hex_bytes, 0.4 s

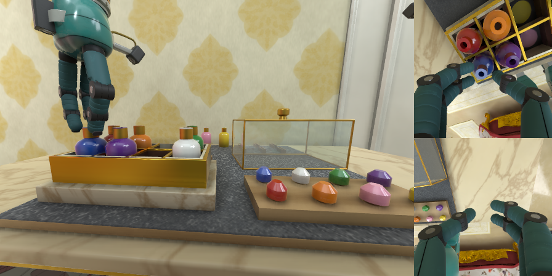R 408 -100 238, 1 100 -2, 100 -1 -9, 21, tips 0 -19 145, 12 19 146, -12 19 147. L -169 5 201, -7 100 2, 82 7 -57, 25, tips 0 22 145, 12 -21 146, -12 -20 147. Base. Head 5 8. Camera 918, 0 14 99, 100 0 0

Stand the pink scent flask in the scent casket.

800800800800800800D498008008008008008008008008009387C368180A81A86FBA3800800800800800800800800800800800800800800
